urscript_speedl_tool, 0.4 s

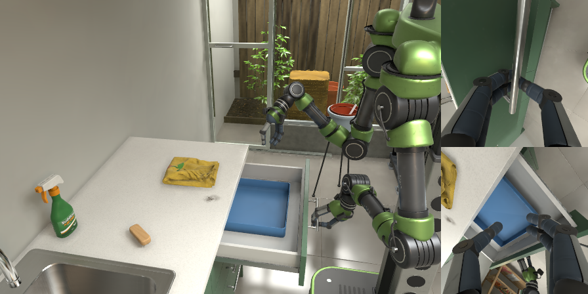R 174 756 1344, -25 95 -19, 76 31 56, 40, tips 0 -29 146, 12 28 147, -12 28 147. L 321 965 1060, -75 64 17, 62 77 -15, 0, tips 0 4 142, 12 2 143, -12 1 143. Base. Camera 994, -2 50 87, 100 5 0

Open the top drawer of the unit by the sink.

speedl(in_tool([0.000, 0.000, 0.000, 0.00, 0.00, 0.00]), a=5) # right
rq_move(175) # right
set_thumb([0.000, 0.000, 0.000]) # right
set_index([0.000, 0.000, 0.000]) # right
set_middle([0.000, 0.000, 0.000]) # right
speedl(in_tool([0.000, 0.019, -0.020, -0.07, 0.00, 0.00]), a=5) # left
rq_move(255) # left
set_thumb([0.000, 0.000, 0.000]) # left
set_index([0.000, 0.000, 0.000]) # left
set_middle([0.000, 0.000, 0.000]) # left
set_base([0.000, 0.000, 0.000])
